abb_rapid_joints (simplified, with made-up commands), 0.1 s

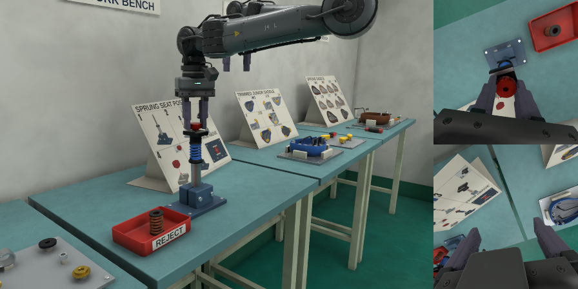R joints 31 -11 -18 68 1 -101 21, 571 -40 378, 0 0 -100, 0 -100 0, 94. L joints -18 -8 25 108 -15 -88 -29, 293 351 233, 0 0 -100, 30 95 0, 33. Torso joints 773. Base. Camera -397 822 376, 76 -60 -23, -62 -79 0
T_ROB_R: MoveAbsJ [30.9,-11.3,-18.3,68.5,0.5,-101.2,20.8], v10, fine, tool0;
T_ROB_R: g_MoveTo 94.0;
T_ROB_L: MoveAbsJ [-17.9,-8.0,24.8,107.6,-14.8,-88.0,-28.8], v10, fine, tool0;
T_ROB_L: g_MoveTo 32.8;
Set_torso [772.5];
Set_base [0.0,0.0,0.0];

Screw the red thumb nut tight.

T_ROB_L: MoveAbsJ [-17.0,-8.1,27.9,107.0,-27.6,-88.0,-46.2], v150, fine, tool0;
T_ROB_L: g_MoveTo 19.9;
